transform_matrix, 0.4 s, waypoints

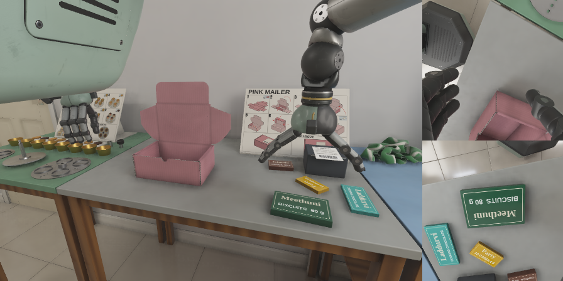R 381 -385 905, 0 0 -100, 20 98 0, 126, tips 0 -102 125, 23 102 129, 0 101 129, -23 102 129. L 429 242 951, -1 -10 -99, 96 28 -4, 85, tips 0 52 145, 23 -50 147, 0 -51 147, -23 -51 147. Base. Camera -110 -255 1121, 93 19 -31, 19 -98 -2
right matrix: -0.979 0.203 0.003 0.381 0.203 0.979 0.004 -0.385 -0.002 0.005 -1.000 0.905; gripper: 0.126; thumb: 0.000 -0.102 0.125; index: 0.023 0.102 0.129; middle: 0.000 0.101 0.129; ring: -0.023 0.102 0.129
left matrix: -0.286 0.958 -0.007 0.429 0.953 0.284 -0.103 0.242 -0.097 -0.036 -0.995 0.951; gripper: 0.085; thumb: 0.000 0.052 0.145; index: 0.023 -0.050 0.147; middle: 0.000 -0.051 0.147; ring: -0.023 -0.051 0.147
base: 0.000 0.000 0.000

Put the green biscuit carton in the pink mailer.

right matrix: -0.979 0.203 0.004 0.382 0.203 0.979 0.005 -0.382 -0.002 0.005 -1.000 0.866; thumb: 0.000 -0.090 0.136; index: 0.023 0.090 0.137; middle: 0.000 0.088 0.137; ring: -0.023 0.089 0.136
left matrix: -0.286 0.958 -0.006 0.429 0.953 0.284 -0.104 0.242 -0.098 -0.036 -0.995 0.951; thumb: 0.000 0.051 0.145; middle: 0.000 -0.050 0.147; ring: -0.023 -0.050 0.147
